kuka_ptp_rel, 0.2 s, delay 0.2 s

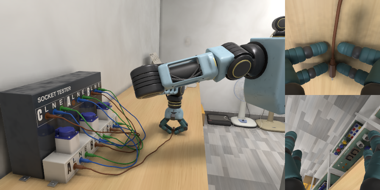R joints 146 68 -120 127 118 -97 -35, 345 -250 276, 0 0 -100, 0 100 0, 112, tips 19 -66 131, 19 66 131, -19 66 131, -19 -66 131. L joints 22 79 -48 128 66 -78 -72, 331 302 -8, -1 1 -100, 49 87 0, 12, tips 19 14 109, 19 -14 109, -19 -14 108, -19 15 108. Torso joints 665. Base. Camera -477 690 416, 93 -27 -26, -28 -96 0

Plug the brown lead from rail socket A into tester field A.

L: PTP_REL {A1 0.05, A2 -0.02, A3 0.03, A4 0.03, A5 0.04, A6 -0.08, A7 0.02}
L: GRIP(0.4)
L: SET_thumb({thumb_x 0.0, thumb_y -3.3, thumb_z -0.2})
L: SET_index({index_x 0.0, index_y 2.1, index_z -0.2})
L: SET_middle({middle_x 0.0, middle_y -2.9, middle_z -0.2})
L: SET_ring({ring_x 0.0, ring_y 2.9, ring_z -0.2})
